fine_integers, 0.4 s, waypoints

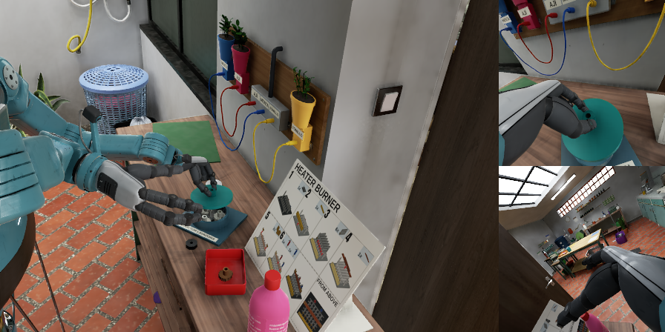R 507 -108 449, 92 30 -25, 31 -95 -3, 96, tips 15 -12 123, 21 106 124, 4 106 125. L 539 346 120, 44 -22 -87, -44 -90 1, 9, tips 21 -30 124, 21 -61 126, 7 -45 62. Base. Camera 559 -697 877, 7 84 -54, 100 -6 5
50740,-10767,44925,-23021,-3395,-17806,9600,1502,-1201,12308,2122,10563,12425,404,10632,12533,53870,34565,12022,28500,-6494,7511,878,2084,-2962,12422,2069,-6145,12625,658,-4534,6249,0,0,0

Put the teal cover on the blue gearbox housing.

50768,-10748,44934,-23021,-3397,-17806,9600,1500,-1198,12308,2123,10560,12426,403,10630,12534,53489,34713,11413,28494,-6251,6117,0,2354,-5195,11613,1974,-3721,11614,661,-4537,6239,-1,5,0
